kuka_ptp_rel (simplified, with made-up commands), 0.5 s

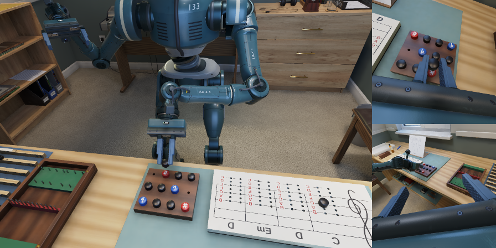R joints -19 41 74 134 -65 85 -27, 294 -360 1099, 75 59 -31, 64 -76 10, 110. L joints 51 14 -67 94 1 -83 -110, 582 25 859, 81 5 -59, 6 -100 0, 21. Torso joints 343. Base. Camera 1001 184 1349, -76 -16 -63, -16 99 -6

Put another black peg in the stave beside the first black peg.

R: PTP_REL {A1 0.00, A2 -0.03, A3 -0.01, A4 -0.05, A5 0.00, A6 0.02, A7 -0.06}
L: PTP_REL {A1 -2.69, A2 18.91, A3 4.88, A4 10.07, A5 7.08, A6 7.81, A7 -3.40}
L: GRIP(0.0)
